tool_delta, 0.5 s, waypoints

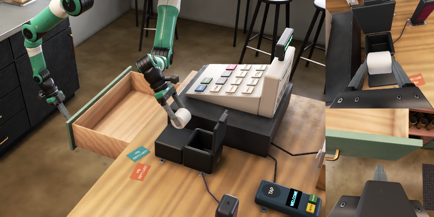R -467 1180 1567, 44 87 -21, -44 0 -90, 0. L 67 907 1205, 53 80 -29, -48 1 -88, 57. Base. Camera 1270, 0 58 81, 100 1 0

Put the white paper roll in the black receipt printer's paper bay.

R500500500500500500500 L516498510503500495495 B500500500
